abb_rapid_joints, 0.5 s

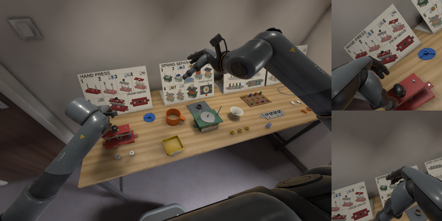R joints 10 78 13 123 -116 57 -94, 552 -224 417, 47 60 -64, 84 -53 12, 96, tips 17 -13 122, 29 106 123, 6 107 125, -18 107 121. L joints 20 36 -30 122 17 -89 47, 553 158 178, 1 -1 -100, -100 -2 -1, 62, tips 17 -7 124, 27 -85 125, 6 -85 125, -13 -40 67. Torso joints 702. Base. Head -14 47. Camera 127 -20 656, 66 -17 -73, -25 -97 0
T_ROB_R: MoveAbsJ [10.1,78.3,12.6,123.4,-115.7,57.3,-93.7], vmax, fine, tool0;
T_ROB_R: g_MoveTo 96.0;
T_ROB_R: Set_thumb [16.8,-12.7,121.9];
T_ROB_R: Set_index [29.1,106.0,123.5];
T_ROB_R: Set_middle [5.6,107.0,124.6];
T_ROB_R: Set_ring [-18.0,106.8,121.1];
T_ROB_L: MoveAbsJ [20.2,36.0,-30.2,121.9,17.0,-88.6,47.5], vmax, fine, tool0;
T_ROB_L: g_MoveTo 61.5;
T_ROB_L: Set_thumb [16.7,-7.0,123.8];
T_ROB_L: Set_index [27.0,-84.9,124.5];
T_ROB_L: Set_middle [5.6,-85.2,125.0];
T_ROB_L: Set_ring [-13.1,-40.4,66.9];
Set_torso [701.7];
Set_base [0.0,0.0,0.0];
Set_head [-14.2,46.9];

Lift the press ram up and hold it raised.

T_ROB_L: MoveAbsJ [18.2,35.4,-32.2,119.8,14.1,-85.1,48.4], vmax, fine, tool0;
T_ROB_L: g_MoveTo 43.9;
T_ROB_L: Set_thumb [16.8,-14.6,123.9];
T_ROB_L: Set_index [26.5,-74.4,124.5];
T_ROB_L: Set_middle [5.6,-73.9,125.0];
T_ROB_L: Set_ring [-13.1,-40.4,67.0];
Set_head [-14.1,46.9];
